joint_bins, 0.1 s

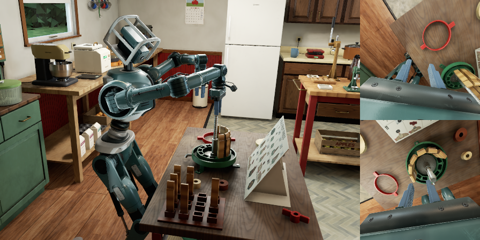R joints 109 10 -94 74 -73 93 -104, 494 0 281, 2 0 -100, -20 -98 -1, 32. L joints 127 68 -108 120 -70 98 -81, 360 289 281, 1 0 -100, 74 -68 1, 44. Torso joints 411. Base. Camera 616 -1592 799, -18 92 -34, 98 20 2

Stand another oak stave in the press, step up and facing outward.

129 141 127 136 129 128 149 74 128 128 128 128 128 128 128 101 128 128 128 128
